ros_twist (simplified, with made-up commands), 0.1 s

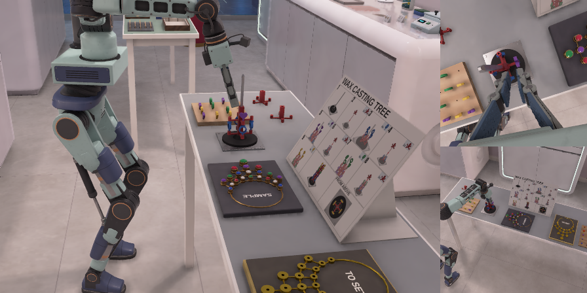R 531 -376 154, 30 3 -95, 10 -100 0, 15. Base. Camera 516 -1766 658, -1 90 -43, 100 3 3

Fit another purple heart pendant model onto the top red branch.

twist: {linear: {x: -0.105, y: 0.130, z: -0.044}, angular: {x: 0.02, y: 0.06, z: -0.81}}
gripper: {position: 0.021}
cmd_vel: {linear: {x: 0.000, y: 0.000}, angular: {z: 0.00}}
